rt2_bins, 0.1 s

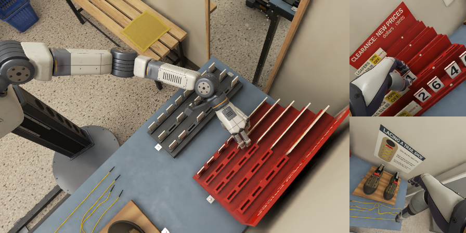R 498 6 506, 0 0 -100, 100 0 0, 96, tips 15 -12 123, 21 106 124, 4 106 125, -13 107 122, -28 104 102. L 561 669 97, 46 5 -89, -89 1 -46, 21, tips 16 -43 123, 21 -79 127, 4 -77 128, -9 -33 67, -20 -33 62. Base. Camera 713 439 990, -37 10 -92, 55 82 -13

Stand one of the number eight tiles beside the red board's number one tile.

0 128 128 128 128 128 128 0 128 128 128 128 128 128 128 128 128 128 128 128 128 128 128 128 128 131 128 128 128 200 128 128 128 128 128 128 128 128 127 128 128 128 128 128 128 128 128 128
